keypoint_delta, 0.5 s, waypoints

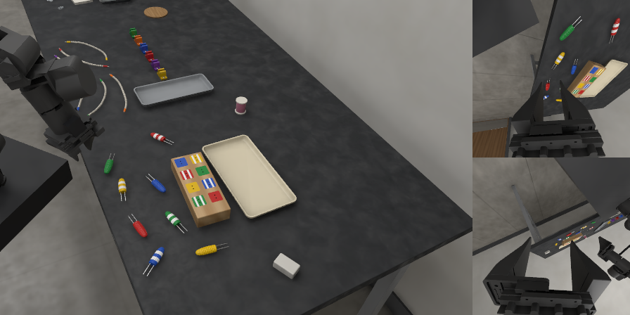R -458 651 201, 46 69 56, -28 -49 83, 75. L -281 636 658, 37 93 1, 59 -24 77, 32. Camera 780, 5 69 72, 100 -8 0

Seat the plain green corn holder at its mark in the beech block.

L534554508467498558434502606
